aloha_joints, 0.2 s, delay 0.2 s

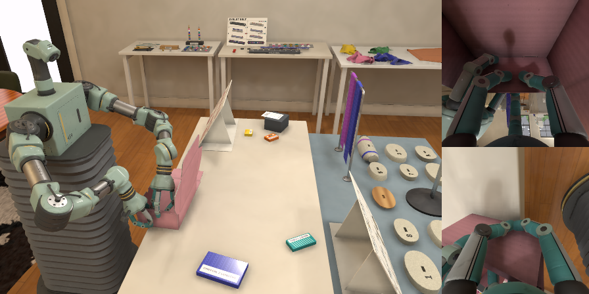R joints 67 49 -95 126 -164 89 92, 449 -196 15, 38 6 -92, -77 56 -29, 3, tips 0 -8 145, 5 0 142, -15 6 143. L joints 71 1 -83 74 -119 74 74, 496 -182 65, -3 -51 -86, 89 37 -25, 18, tips 0 15 147, 13 -8 146, -18 -10 149. Torso joints 348. Base. Camera 896 -1203 942, -13 86 -48, 99 14 -2
[1.233, 0.022, -1.444, 1.300, -2.074, 1.288, 1.297, 0.12, 0.000, 0.015, 0.147, 0.013, -0.008, 0.146, -0.018, -0.010, 0.149, 1.177, 0.854, -1.663, 2.205, -2.866, 1.555, 1.610, 0.02, 0.000, -0.008, 0.145, 0.005, 0.000, 0.142, -0.015, 0.006, 0.143, 0.348, 0.000, 0.000, 0.000]

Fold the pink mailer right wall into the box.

[1.253, 0.021, -1.443, 1.306, -2.068, 1.309, 1.301, 0.02, 0.000, 0.015, 0.147, 0.013, -0.008, 0.147, -0.008, -0.004, 0.144, 1.163, 0.848, -1.669, 2.182, -2.863, 1.542, 1.607, 0.06, 0.000, 0.010, 0.133, -0.015, -0.009, 0.128, 0.008, -0.005, 0.130, 0.348, 0.000, 0.000, 0.001]
